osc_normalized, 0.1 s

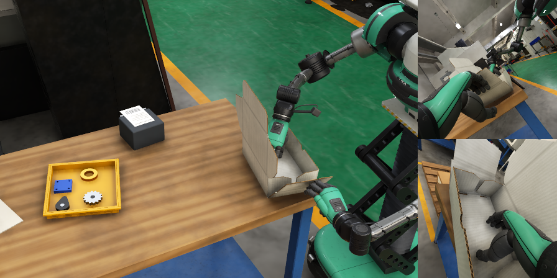R 524 -36 867, 0 -1 -100, 72 70 0, 71, tips 15 8 125, 21 95 125, 4 93 125, -13 96 122, -28 97 106. L 516 229 914, 0 -73 -68, 0 68 -73, 45, tips 15 -17 124, 21 -77 126, 4 -77 125, -13 -78 122, -27 -80 109. Base. Camera 1253 1246 1973, -29 -76 -57, -94 34 2

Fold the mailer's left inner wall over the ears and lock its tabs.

[0.000, 0.000, 0.000, 0.000, 0.000, 0.000, -0.68, 0.000, 0.000, 0.000, 0.000, 0.000, 0.000, 0.000, 0.000, 0.000, 0.000, 0.000, 0.000, 0.000, 0.000, 0.000, -0.005, 0.002, 0.003, 0.000, 0.000, 0.000, 0.05, 0.000, 0.000, 0.000, 0.000, 0.000, 0.000, 0.000, 0.000, 0.000, 0.000, 0.000, 0.000, 0.000, 0.000, 0.000, 0.000, 0.000, 0.000]
